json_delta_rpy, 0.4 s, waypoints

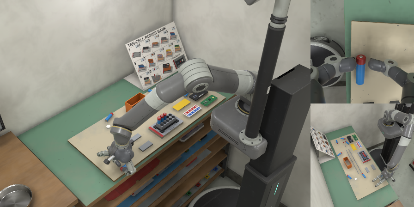R 328 537 29, 12 1 -99, 98 13 12, 19, tips 0 -22 157, 30 124 157, 0 20 160, -30 122 159. Base. Camera -597 1073 1278, 61 -48 -63, -63 -78 0

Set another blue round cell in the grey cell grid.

{"arm": {"position": {"x": 0.0, "y": 0.0, "z": -8.0}, "rotation": {"roll": 0.2, "pitch": 0.0, "yaw": 0.1}, "grip": 0.06, "thumb": {"thumb_x": 0.0, "thumb_y": 4.0, "thumb_z": 1.0}, "index": {"index_x": 0.0, "index_y": 0.1, "index_z": 0.4}, "middle": {"middle_x": 0.0, "middle_y": -4.5, "middle_z": 0.0}, "ring": {"ring_x": 0.0, "ring_y": 2.9, "ring_z": -2.8}}, "base": {"forward": 0.3, "left": 0.0, "turn_left": 0.0}}
